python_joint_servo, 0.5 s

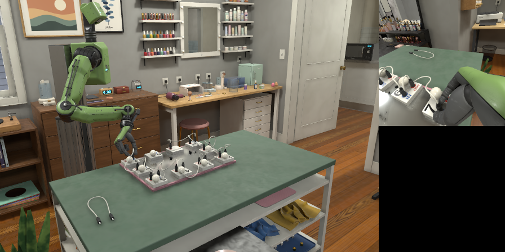R joints -13 48 108 -98 156, 369 -534 895, 52 -35 -78, -65 -75 -9, 8, tips 15 30 124, 15 62 125, 7 44 74, -10 40 66. Torso joints 759. Base. Camera 688 -1806 1415, -4 96 -29, 100 4 -2
arm.servo_j([-0.228, 0.837, 1.877, -1.703, 2.720])
arm.gripper.move(0.008)
arm.move_thumb(0.015, 0.030, 0.124)
arm.move_index(0.015, 0.062, 0.125)
arm.move_middle(0.007, 0.044, 0.074)
arm.move_ring(-0.010, 0.040, 0.066)
torso.move(0.759)
base.move(0.000, 0.000, 0.000)

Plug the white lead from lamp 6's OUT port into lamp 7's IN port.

arm.servo_j([-0.230, 0.840, 1.881, -1.702, 2.718])
arm.gripper.move(0.000)
arm.move_thumb(0.016, 0.041, 0.121)
arm.move_index(0.018, 0.049, 0.122)
arm.move_middle(0.006, 0.044, 0.072)
arm.move_ring(-0.010, 0.040, 0.064)
